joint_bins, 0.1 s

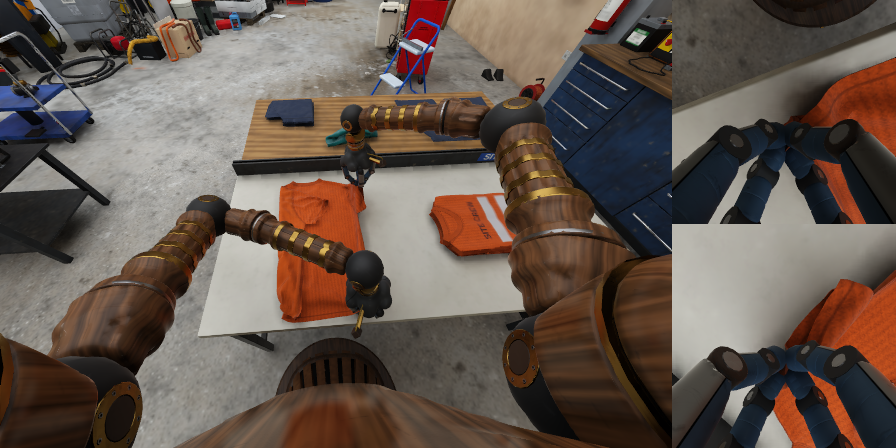R joints 26 91 -109 79 88 -80 -38, 782 -169 134, 1 -17 -98, -2 98 -17, 4, tips 0 -10 180, 12 2 180, 0 14 180, -12 2 180. L joints 12 64 -107 131 54 -87 53, 299 -133 77, 0 -17 -99, -36 92 -16, 0, tips 0 11 179, 8 1 180, -1 -8 181, -14 -2 178. Torso joints 391. Base. Head -5 55. Camera 110 -7 804, 57 -5 -82, -9 -100 0

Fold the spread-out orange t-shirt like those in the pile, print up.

121 129 127 124 129 125 131 0 128 128 128 128 128 128 128 128 128 128 128 128 134 128 125 133 124 131 127 0 128 128 128 128 128 128 128 128 128 128 128 128 128 128 128 128 128 128
